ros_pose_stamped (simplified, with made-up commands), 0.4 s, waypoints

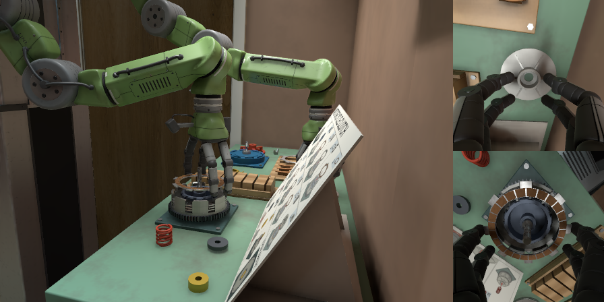R 432 -25 84, 0 0 -100, -78 62 0, 118, tips 18 -69 147, 18 66 147, -18 62 149, -18 -62 149. L 644 219 56, 5 1 -100, 98 21 5, 40, tips 19 28 146, 18 -28 147, -18 -28 147, -18 28 146. Base. Camera 727 -634 306, -37 90 -23, 92 39 2
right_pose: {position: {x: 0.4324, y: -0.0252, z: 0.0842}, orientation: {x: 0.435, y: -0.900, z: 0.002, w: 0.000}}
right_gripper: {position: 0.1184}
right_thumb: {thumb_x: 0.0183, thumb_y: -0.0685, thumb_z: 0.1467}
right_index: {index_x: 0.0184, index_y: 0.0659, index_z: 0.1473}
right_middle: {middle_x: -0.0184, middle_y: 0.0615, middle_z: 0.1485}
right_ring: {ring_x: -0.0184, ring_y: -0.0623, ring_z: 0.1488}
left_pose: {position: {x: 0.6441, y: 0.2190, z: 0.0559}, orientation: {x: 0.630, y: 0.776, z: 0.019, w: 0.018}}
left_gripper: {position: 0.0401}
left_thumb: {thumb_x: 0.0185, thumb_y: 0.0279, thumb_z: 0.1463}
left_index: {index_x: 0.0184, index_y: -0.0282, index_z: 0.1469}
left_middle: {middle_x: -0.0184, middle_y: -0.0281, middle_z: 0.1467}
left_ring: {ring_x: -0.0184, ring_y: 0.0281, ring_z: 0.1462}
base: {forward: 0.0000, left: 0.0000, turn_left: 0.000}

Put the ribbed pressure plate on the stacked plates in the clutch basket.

right_pose: {position: {x: 0.4318, y: -0.0259, z: 0.0666}, orientation: {x: 0.435, y: -0.900, z: 0.001, w: -0.005}}
right_gripper: {position: 0.1028}
right_thumb: {thumb_x: 0.0183, thumb_y: -0.0631, thumb_z: 0.1477}
right_index: {index_x: 0.0184, index_y: 0.0601, index_z: 0.1480}
right_middle: {middle_x: -0.0184, middle_y: 0.0605, middle_z: 0.1476}
right_ring: {ring_x: -0.0184, ring_y: -0.0607, ring_z: 0.1488}
left_pose: {position: {x: 0.6464, y: 0.2208, z: 0.0335}, orientation: {x: 0.626, y: 0.779, z: 0.017, w: 0.020}}
left_gripper: {position: 0.0404}
left_index: {index_x: 0.0184, index_y: -0.0287, index_z: 0.1467}
left_middle: {middle_x: -0.0184, middle_y: -0.0282, middle_z: 0.1465}
left_ring: {ring_x: -0.0184, ring_y: 0.0280, ring_z: 0.1461}
